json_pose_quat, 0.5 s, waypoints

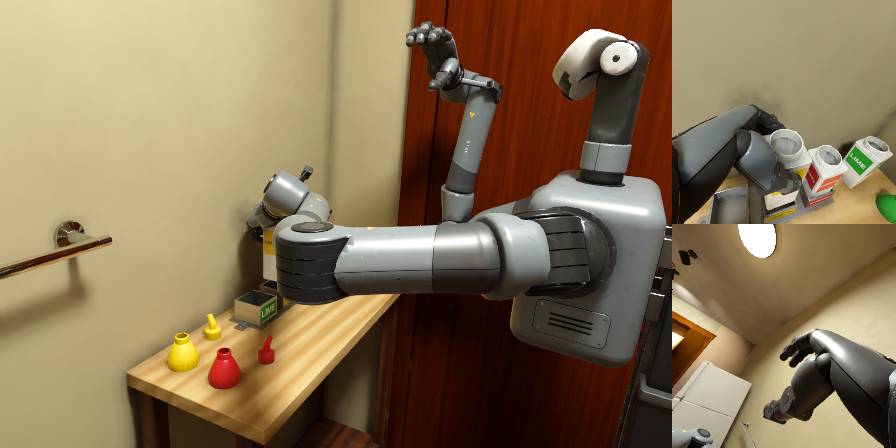R 368 -40 572, -4 95 -32, 12 32 94, 68, tips 17 4 124, 27 89 125, 6 89 125, -16 89 121. L 690 7 185, 7 -66 -74, -99 -10 0, 53, tips 17 -11 124, 27 -81 125, 6 -81 125, -16 -81 121. Base. Camera 18 837 521, 51 -82 -28, -84 -54 4
{"right": {"position": [0.368, -0.040, 0.572], "rotation": [0.051, -0.035, -0.812, -0.581], "gripper": 0.068, "thumb": [0.017, 0.004, 0.124], "index": [0.027, 0.089, 0.125], "middle": [0.006, 0.089, 0.125], "ring": [-0.016, 0.089, 0.121]}, "left": {"position": [0.690, 0.007, 0.185], "rotation": [0.241, 0.694, -0.625, 0.265], "gripper": 0.053, "thumb": [0.017, -0.011, 0.124], "index": [0.027, -0.081, 0.125], "middle": [0.006, -0.081, 0.125], "ring": [-0.016, -0.081, 0.121]}, "base": [0.000, 0.000, 0.000]}

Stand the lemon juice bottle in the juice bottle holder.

{"right": {"gripper": 0.069, "index": [0.028, 0.088, 0.125], "ring": [-0.017, 0.089, 0.121]}, "left": {"position": [0.688, 0.007, 0.135], "rotation": [0.241, 0.690, -0.628, 0.268], "gripper": 0.038, "thumb": [0.018, -0.029, 0.122], "index": [0.026, -0.072, 0.124], "middle": [0.006, -0.074, 0.123], "ring": [-0.016, -0.079, 0.121]}}
